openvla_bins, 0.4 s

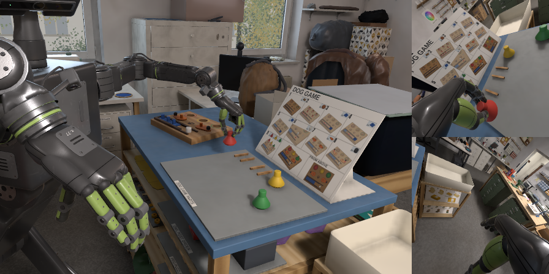R -140 114 436, -4 93 36, 97 13 -22, 96, tips 15 -12 123, 21 106 124, 4 106 125, -13 107 122, -28 104 102. L 90 -17 1215, -4 93 36, -97 -11 19, 15, tips 15 -32 124, 24 -60 126, 7 -62 125, -10 -42 56, -22 -41 51. Base. Camera 526, 4 -93 -36

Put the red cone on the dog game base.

127 128 128 128 128 128 255 128 128 128 128 128 128 128 128 128 128 128 128 128 128 128 102 94 188 130 75 107 1 128 127 128 128 128 128 128 128 128 128 127 127 128 128 128 128 128 128
